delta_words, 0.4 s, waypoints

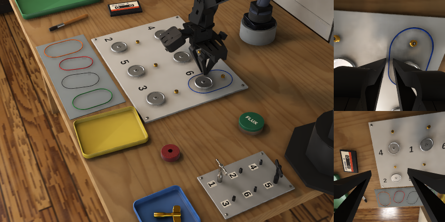R -64 560 1070, -2 100 3, 40 3 -92, 66. L 82 696 895, -1 100 0, 44 0 -90, 12. Camera 708, -1 68 73, 100 2 0

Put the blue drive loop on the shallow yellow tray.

R right 0 tipaway 0 L near 1 tipaway 0 close 10
